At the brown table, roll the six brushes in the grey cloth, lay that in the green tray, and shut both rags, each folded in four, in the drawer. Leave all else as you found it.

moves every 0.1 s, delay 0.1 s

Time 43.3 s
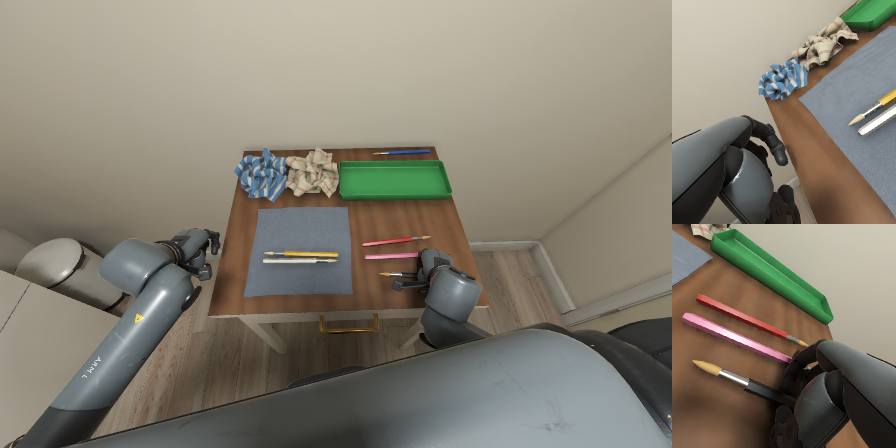C556 R552659318500600501528500596005t517531607i525561609m506544575r487541566e607594229 L427644322500600500503500400011t518473607i526434609m506456575r487460566e400605212 E487556

Rt500501500i500495500
Rt500498500i500499500
Rt500500499i500499499m500500499r500500499
Rt501502499i500498498m500500497r500500497
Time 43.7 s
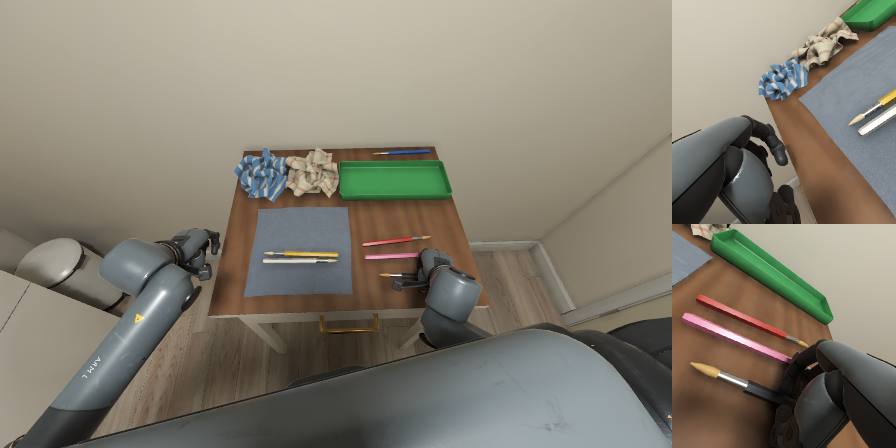C556 R552659318500600501528500596003t517531607i525557609m506544575r487541566e607594230 L427643322500600500503500400011t518473607i526434609m506456575r487460566e400605212 E487556

hold
R500501500t501504499i500497499m500500497r500500497
R500501500m500500497r500500497
Rm500500497r500500497
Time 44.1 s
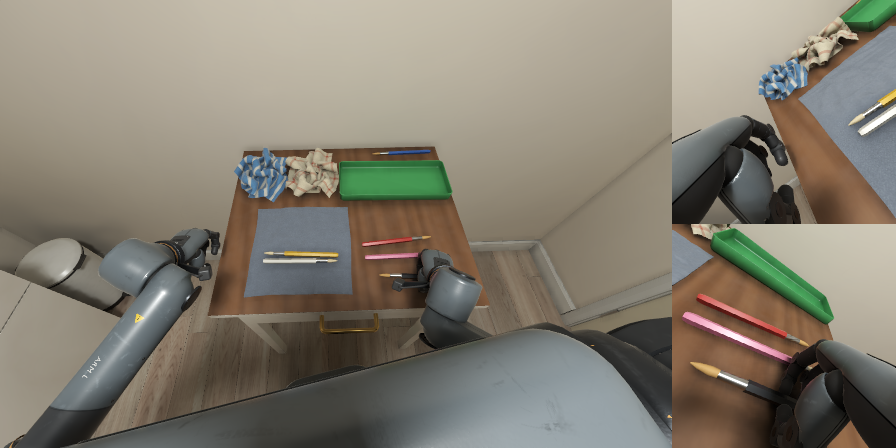C556 R552660318500600500528500596002t518532607i525557608m506544571r487541563e607594230 L427643322500600500503500400011t518473607i526434609m506456575r487460566e400605212 E487556

Ri500497499m500500497r500500497
Rm500500497
Rt500503499m500500497r500501498
hold
